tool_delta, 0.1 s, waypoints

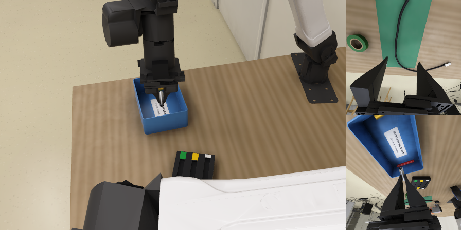R -44 516 560, -1 96 -27, 100 2 6, 8. L -6 491 120, -2 100 0, 6 0 -100, 75. Camera 599, -3 71 70, 100 4 0

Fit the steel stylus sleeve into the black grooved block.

R451517513500500500498 L500500500
